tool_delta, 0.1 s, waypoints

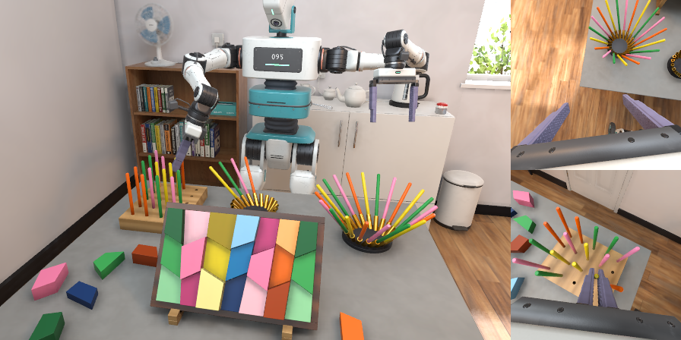R -258 453 1084, -42 90 -7, -18 0 98, 9. L 475 307 1187, 3 97 -26, -99 0 -11, 128. Base. Camera 598, 1 39 92, 100 -1 0

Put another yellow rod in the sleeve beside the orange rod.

R513500473500500501491 L500499500 B500500500
